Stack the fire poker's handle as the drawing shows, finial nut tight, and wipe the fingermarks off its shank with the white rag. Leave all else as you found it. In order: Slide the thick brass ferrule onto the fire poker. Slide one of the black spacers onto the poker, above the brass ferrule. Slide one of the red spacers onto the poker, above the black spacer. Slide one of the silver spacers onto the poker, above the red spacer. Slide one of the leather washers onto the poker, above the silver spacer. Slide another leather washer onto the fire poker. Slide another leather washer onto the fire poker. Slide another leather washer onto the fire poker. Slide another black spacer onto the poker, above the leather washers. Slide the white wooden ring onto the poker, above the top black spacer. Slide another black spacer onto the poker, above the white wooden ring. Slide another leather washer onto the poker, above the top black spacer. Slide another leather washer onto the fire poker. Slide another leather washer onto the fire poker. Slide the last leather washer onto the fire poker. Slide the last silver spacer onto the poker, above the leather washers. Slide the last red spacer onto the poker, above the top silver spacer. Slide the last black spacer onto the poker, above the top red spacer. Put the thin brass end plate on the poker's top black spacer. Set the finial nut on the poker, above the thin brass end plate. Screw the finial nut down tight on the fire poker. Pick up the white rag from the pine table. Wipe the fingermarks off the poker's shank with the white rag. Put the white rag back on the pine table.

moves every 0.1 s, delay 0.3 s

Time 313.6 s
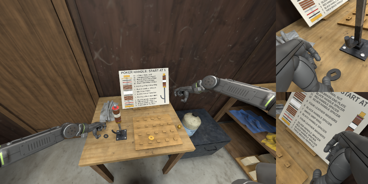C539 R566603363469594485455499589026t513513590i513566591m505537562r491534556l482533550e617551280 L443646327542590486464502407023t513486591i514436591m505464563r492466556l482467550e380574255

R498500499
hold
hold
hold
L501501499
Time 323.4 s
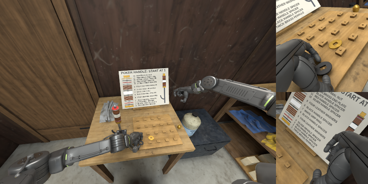C539 R566604363469594485455499589026t513513590i513566591m505537562r491534556l482533550e617551280 L504651313539591487464502407020t514483591i514438591m505464562r492467555l482468550e408602270

hold
L500499499501500500500
hold
hold
hold
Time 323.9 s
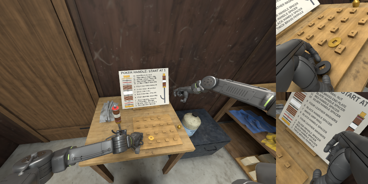C539 R566604363469594485455499589026t513513590i513566591m505537562r491534556l482533550e617551280 L504652313535593489464502407020t514483591i514438591m505464562r492467555l482468550e410602271

Lt501495499i501505500
hold
hold
Lt500498500i500504500
Lt499503500i499500500
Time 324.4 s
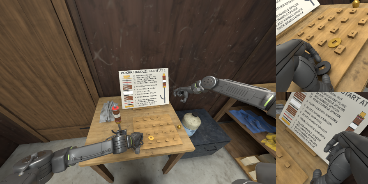C539 R566604363469594485455499589026t513513590i513566591m505537562r491534556l482533550e617551280 L504652313535593489464502407016t514481591i514441591m505464562r492467555l482468550e410602271

Lt500500499i500502499m500500499
Lt500496498i501504498m500500497r500500498l501499498
Lt500494499i501506498
L499499499m500500497r500500497
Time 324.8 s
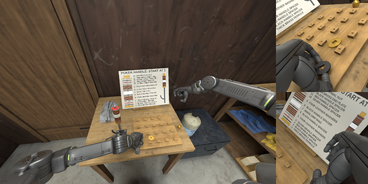C539 R566604363469594485455499589026t513513590i513566591m505537562r491534556l482533550e617551280 L504652313535593489464502407015t514481590i514443591m505464562r492467555l482468550e410602271

L499496499t501495499i501506498m500500497l500500498
L499489499r500500498
L500480499500499500500m500500497r500500498l500500498
L500468498500498500500t500495498r500500498l500500498
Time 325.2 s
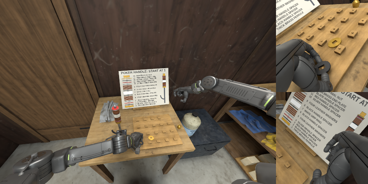C539 R566604363469594485455499589026t513513590i513566591m505537562r491534556l482533550e617551280 L504652313535593489464502407012t514479590i515445591m505464559r492467553l483467548e410602271

L500455499500496500500e496484512
L499443498500495500500m500500498r499500498l500500498e497479516
L499434498500493500500e498475519
L499430498500493500500
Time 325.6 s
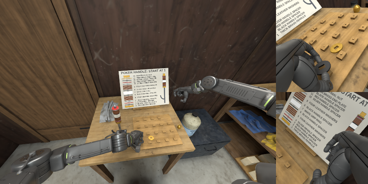C539 R566604363469594485455499589026t513513590i513566591m505537562r491534556l482533550e617551280 L505645313535593490466502406012t515478590i515445591m505464555r492467550l482467545e409601272

L500427498500492500500i501506498m500499499r500499499l500499499e503462526
L500426498500492500500e503446531
L500425498500492500500e503429533
L499426498499492500500e502417529
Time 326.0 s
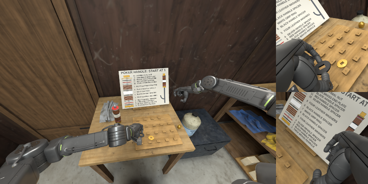C539 R566604363469594485455499589026t513513590i513566591m505537562r491534556l482533550e617551280 L504624313535593492473503404012t515478590i515444591m506464554r491467549l482467544e408593277

L499426498499492500500e502409522
Re499499501 L497428499499492500500r500499499l500499500e502406512
L493432500500492500500e499407500
L484442502500492500500e491416487
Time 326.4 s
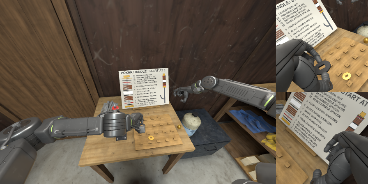C539 R566604363469594485455499589026t513513590i513566591m505537562r491534556l482533550e617551280 L505601313536593496482502402012t515478590i515444591m505463553r492466548l482466543e408574287

L472457506500492500500e481436477
L457473511500492500500e468464470
L444488515500492500500r500499500e460489466
L436498518500492500500e455505463
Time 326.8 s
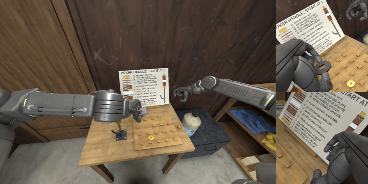C539 R566604363469594485455499589026t513513590i513566591m505537562r491534556l482533550e617550280 L502581314536593499491502400012t515478590i515444591m505463553r492465547l482465543e408545289

L432504519500491500500e454513460
L433507519500491500500e459515460
L437508518500492500500
L449507516500493501500
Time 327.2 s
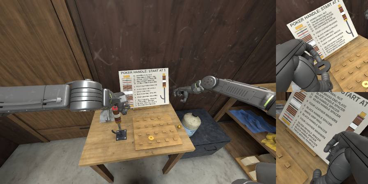C539 R566604363469594485455499589026t513513590i513566591m505537562r491534556l482533550e617550280 L485577319537593502499502400012t515478590i515444591m505463553r492464547l482465543e396537278

L465506513500495501500
L482505509500496501500
L496504505
L503502502
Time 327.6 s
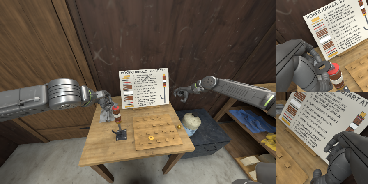C539 R566604363469594485455499589026t513513590i513566591m505537562r491534556l482533550e617550280 L466579326537593505508502400012t515478590i515444591m505463553r492464547l482465543e385542266

hold
hold
hold
hold
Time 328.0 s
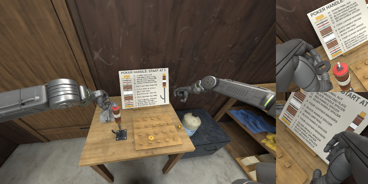C539 R566604363469594485455499589026t513513590i513566591m505537562r491534556l482533550e617550280 L464580328536593506511502401012t515478590i515444591m505463553r492464547l482465543e383543265

L501499499
L503499499
L507500499500501500500
L511500499500502500500
L514500499
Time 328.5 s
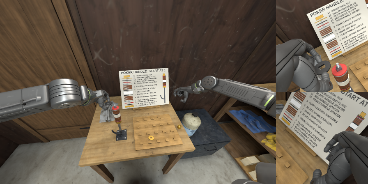C539 R566604363469594485455499589026t513513590i513566591m505537562r491534556l482533550e617550280 L465580328536593506511502401012t515478590i515444591m505463553r492464547l482465543e384543266

L515500499500502500500
L513501499500502500500
L510502499
L506504499
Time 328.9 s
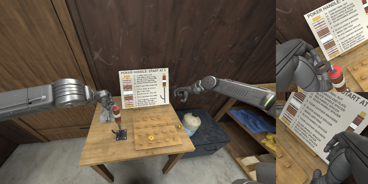C539 R566604363469594485455499589026t513513590i513566591m505537562r491534556l482533550e617550280 L468580328536593505509502400012t515478590i515444591m505463553r492464547l482465543e386543268

L503506499
L501509499
L500510499
L499511499e499502500
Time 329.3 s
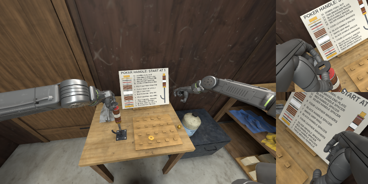C539 R566604363469594485455499589026t513513590i513566591m505537562r491534556l482533550e617550280 L472581328536593504507502400012t515478590i515444591m505463553r492464547l482465543e388543271

L499510498e499503500
L499507498e499503500
L499505498e499503500
hold
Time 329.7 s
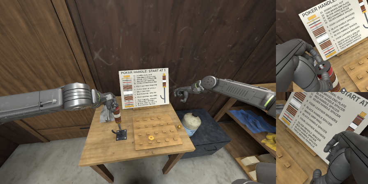C539 R566604363469594485455499589026t513513590i513566591m505537562r491534556l482533550e617550280 L472585328536593504507502400012t515478590i515444591m505463553r492464547l482465543e388544272

hold
hold
hold
R496501495499501499500t499495502i499506503 Lt499498499i500503499
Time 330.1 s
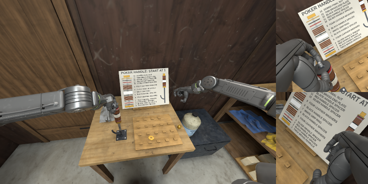C539 R566604363469594485455499589026t513513590i513566591m505537562r491534556l482533550e617550280 L472586328536593504507502400012t515478590i515444591m505463553r492464547l482465543e388545272

R491504490499503499500t499489508i499510508 L499500499t500501500i500501500
R483510480498506499500t500491507i500508507 L498500499i500499500
R474515470497508499500i500505504 Lt500502500i500499500
R466521460496511499500t500498502 L497500499t500502500i500498500
R459524453495513499500 L496499498t500503500i500497500
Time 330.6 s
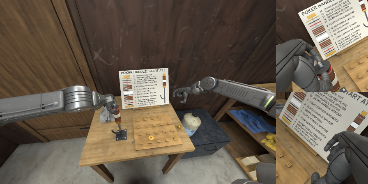C539 R564605361469594485457500590037t512506596i512574597m505537562r491534556l482533550e617551280 L472586328536593504507502400013t515478590i514443591m505463553r492464547l482465543e388545272

R456527449494514499500 L492498498t499508501i499492500m500501503r500500501l500502502
R454527448494514500500 L485497498t499506500m500500505r500502505l500501502
R454527448494514500500 L474498497500501500500t499504500m500500505l500502504
R454528448494515500500 L464500497m500500505r500501503l500500503
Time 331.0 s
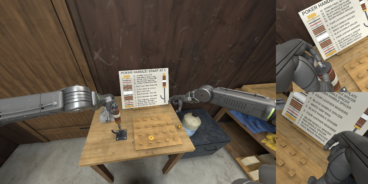C539 R554612349469594484468505595042t513502599i512577599m505537562r491534556l482533550e619552276 L471586328536593504507502400018t515482590i514440591m505463553r492464547l482465543e387545271

R454528448494515500500 L453504497500502500500m500500504r500500502
R455528449494515500500 L444508497500502500500m500500503r500500502l501500501
R457529452495514500500 L437512497500502500500l500500501e475510451
R461531457495512500500 L434514497500503501500r500500502l500500501e478508450
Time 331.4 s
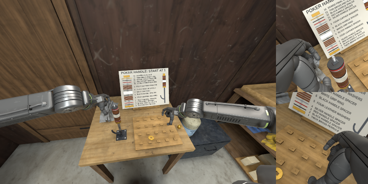C539 R539621333468593483484513598042t513502599i512577599m505537562r491534556l482533550e619554278 L463586328536593504506502400026t513487590i513434591m505463560r492466552l481467547e383546266

R469532466497510500500 L432515497500503501500m500500501l500500501
R477532475498507500500 L432516497500503501500l501501502
R486526484 L432516497499503501500r500500501
R493519492 L432516497499503501500
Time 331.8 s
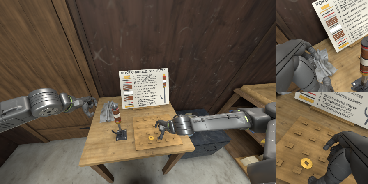C539 R526631318466592482498518598042t513502599i512577599m505537562r491534556l482533550e612557289 L444590327536593503503501400026t514487590i513434591m505463562r492466554l482466548e375549251

R497511496 L432516497499503501500
L432516497500503501500
L432516497500503501500
L433516498500503501500
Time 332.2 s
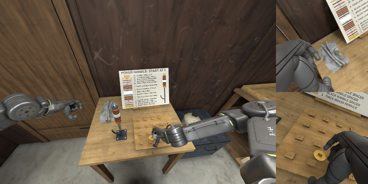C539 R522639313465592482503520598042t513502599i512577599m505537562r491534556l482533550e606563296 L422595327535594500500500400026t514487590i513434591m505463563r492466555l482467550e371552237

L437515498500503501500
L444513498
L457510498500502501500
L470506498
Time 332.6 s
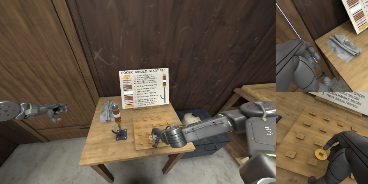C539 R521640313465592483503520598042t513502599i512577599m505537562r491534556l482533550e605564297 L400600326535594499496500400026t514487590i513434591m505463563r492466556l482467550e370555230

L484503498
L493501498
L498500499
hold
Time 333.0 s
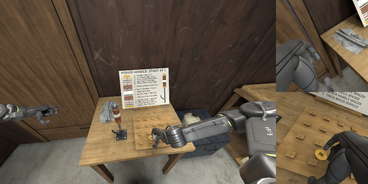C539 R522640313465592482503520598042t513502599i512577599m505537562r491534556l482533550e605564297 L386604326535594498494500400026t514487590i513434591m505463563r492466556l482467550e370556230

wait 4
R502500500 L502498499
L503498499
hold
hold
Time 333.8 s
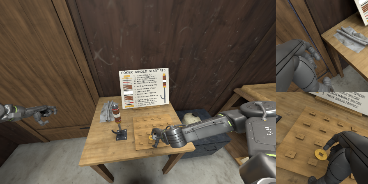C539 R521640313465592482503520598042t513502599i512577599m505537562r491534556l482533550e605564297 L385604326534594498494500400026t514487590i513434591m505463563r492466556l482467550e370556230

hold
hold
R500504499499500500500
R500509498
R500516498
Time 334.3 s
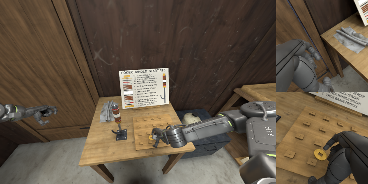C539 R522640313465592482503520598042t513502599i512577599m505537562r491534556l482533550e605564297 L385604326534594498494500400026t514487590i513434591m505463563r492466556l482467550e370556230

R500520498499500500500
R500519498
R501514499
R503508501
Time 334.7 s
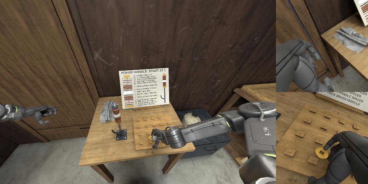C539 R522644313465592482503521598042t513502599i512577599m505537562r491534556l482533550e605565297 L385604326534594498494500400026t514487590i513434591m505463563r492466556l482467550e370556230

R505504504
R508502506
R510501508
R509497507
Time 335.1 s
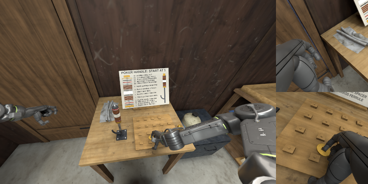C539 R522648313465592481503521598041t513502599i513575599m505537562r491534556l482533550e604568298 L385604326534594498494500400026t514487590i513434591m505463563r492466556l482467550e370556230

R506493504i499504501
R503490501
R502489500i500501500
R502491501502500501500i500499500
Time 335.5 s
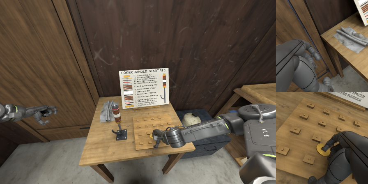C539 R524648316465592481503521598042t513502599i513576599m505537562r491534556l482533550e605567296 L385604326534594498494500400026t514487590i513434591m505463563r492466556l482467550e370556230

R503494503504500502500
R505496508508500503500i500499500e505499494
R507497512512501505500
R508497515515501506500
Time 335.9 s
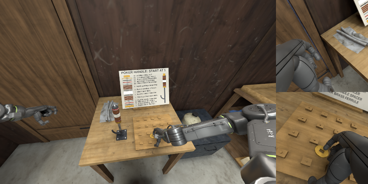C539 R525645316465592482503520598042t513502599i512577600m505537562r491534556l482533550e607565295 L385604326534594498494500400026t514487590i513434591m505463563r492466556l482467550e370556230

R508497516515501507500
R507497513513501505500
R506499509510500504500
R504499505
